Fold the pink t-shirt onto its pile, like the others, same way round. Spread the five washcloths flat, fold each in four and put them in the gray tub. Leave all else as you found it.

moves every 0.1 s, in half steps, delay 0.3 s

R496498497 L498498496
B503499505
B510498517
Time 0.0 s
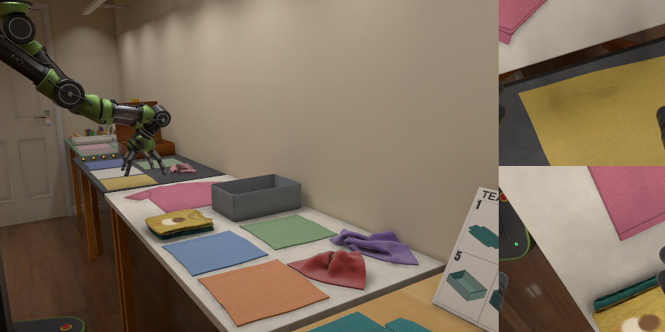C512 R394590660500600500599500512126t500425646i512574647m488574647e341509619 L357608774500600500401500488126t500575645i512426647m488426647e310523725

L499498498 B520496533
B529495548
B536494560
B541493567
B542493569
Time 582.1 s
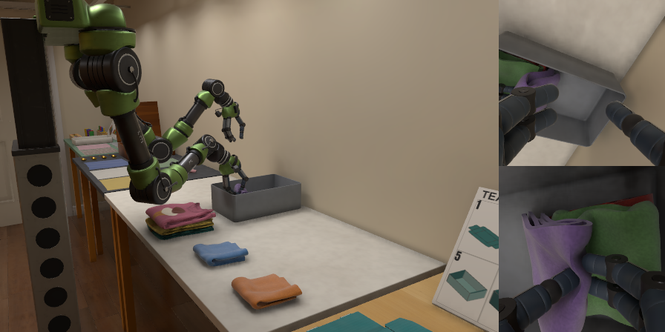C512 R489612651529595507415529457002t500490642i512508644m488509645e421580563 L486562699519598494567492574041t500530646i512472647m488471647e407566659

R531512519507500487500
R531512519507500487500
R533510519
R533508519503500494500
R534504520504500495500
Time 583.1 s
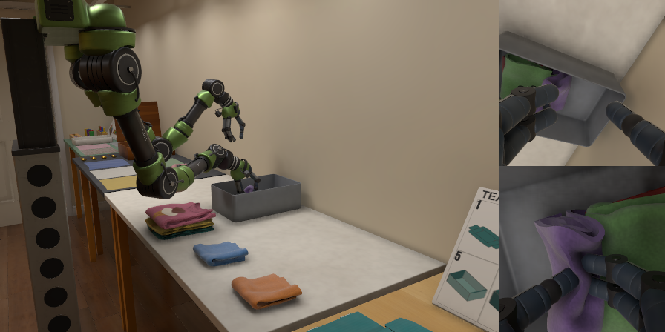C512 R503616660541591513419542459002t500490642i512508644m488509645e426577569 L486562699519598494567492574041t500530646i512472647m488471647e407566659

R526518515500498504500
R526520513498498505500
R522522511497500506500
R518524508497500506500
hold
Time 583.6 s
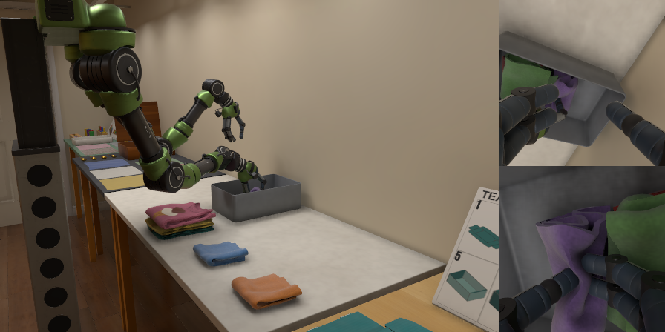C512 R509620664539591513419541458002t500490642i512508644m488509645e430573575 L486562699519598494567492574041t500530646i512472647m488471647e407566659

R504508500499500503500
hold
R499502498
hold
hold
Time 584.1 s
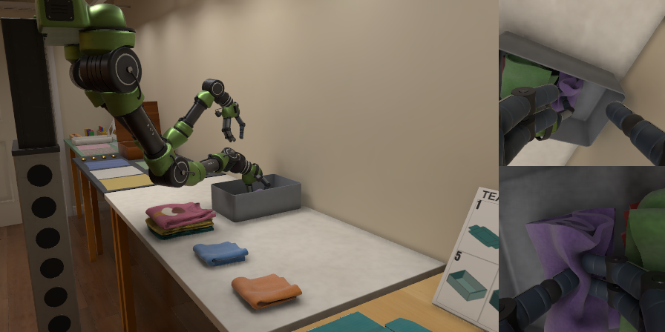C512 R512623666536592511417537458002t500490642i512508644m488509645e433571578 L486562699519598494567491574041t500530646i512472647m488471647e407566659

R501488497
R503476496
R505464497
R505462497
R505458497
R505458497
R502456495
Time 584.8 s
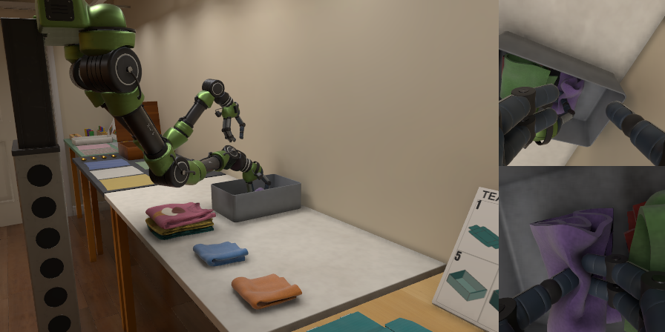C512 R513619666536593511417537458002t500490642i512508644m488509645e433571578 L486562699519598494567492574041t500530646i512472647m488471647e407566659

R499454494
R498452492
R496452493
R495452491
R493454490
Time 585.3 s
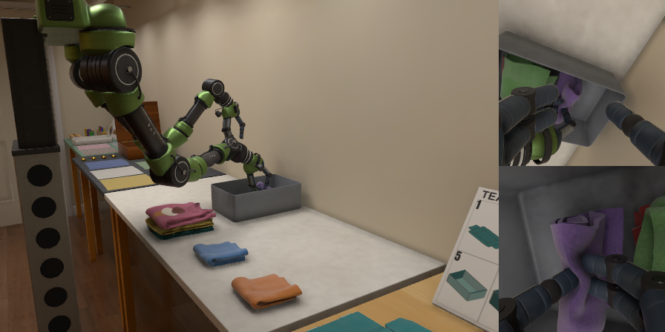C512 R513610665536592511417537458002t500490642i512508644m488509645e433571578 L486562699519598494567492574041t500530646i512472647m488471647e407566659

R482466485498500501500
R472478481497500504500
R464488476
R460492476498500505500
R459496475497500506500
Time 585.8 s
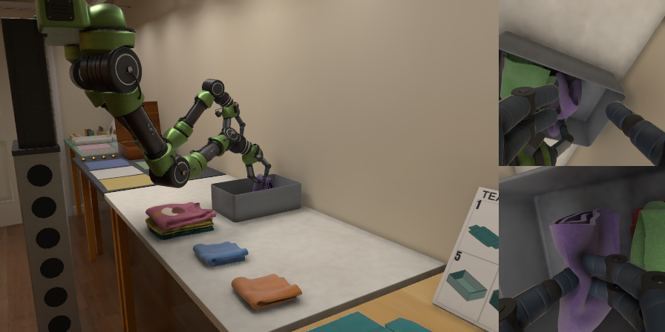C512 R512601663536593511417537458002t500490642i512508644m488509645e432572577 L486562699519598494567492574041t500530646i512472647m488471647e407566659

R456500474
R454502475497500506500
R454504475
R459504479497500506500
R464508481
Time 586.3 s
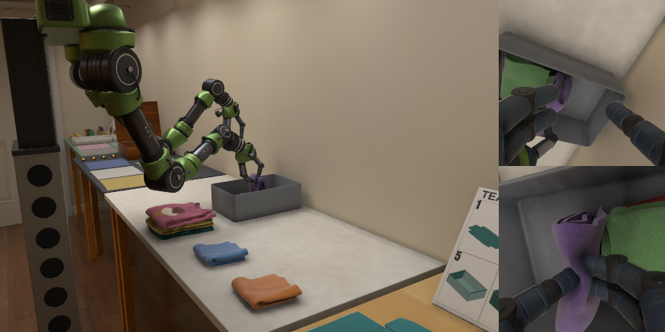C512 R503600658533594509416533457002t500490642i512508644m488509645e428575572 L486562699519598494567492574041t500530646i512472647m488471647e407566659

R468508483497500506500
R470510482497500506500
R470510482497500506500
R470508482
R471510484497500504500
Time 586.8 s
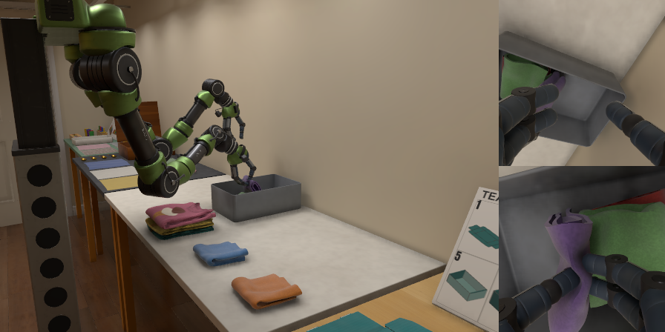C512 R495602654529596507415529457002t500490642i512508644m488509645e425577569 L486562699519598494567492574041t500530646i512472647m488471647e407566659

R474512487497500504500
R478512489497500504500
R478512489498500505500
R478514489
R478512489497500504500
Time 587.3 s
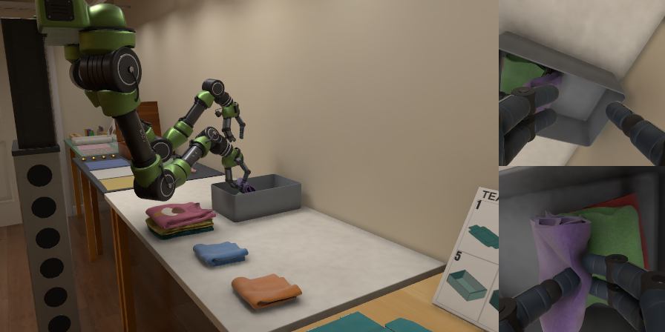C512 R489605651526597505414525456001t500490641i512508644m488509645e422579566 L486562699519598494567492574041t500530646i512472647m488471647e407566659

R485508492
R491502496
hold
hold
R499500498
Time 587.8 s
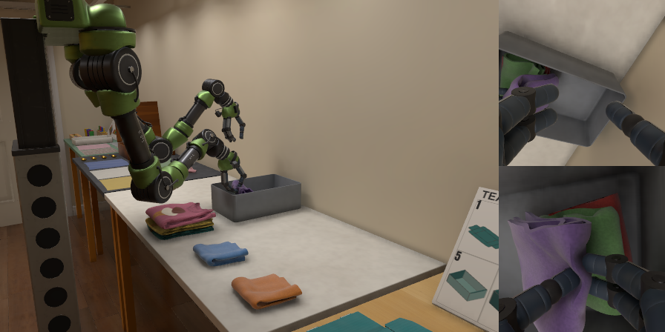C512 R485607650523597504413522456001t500490641i512508644m488509645e421580564 L486562699519598494567492574041t500530646i512472647m488471647e407566659

hold
R503498501
R508496502502498499500
R515496506
R518496508503500496500
R519496510503500496500
R518496508503500496500
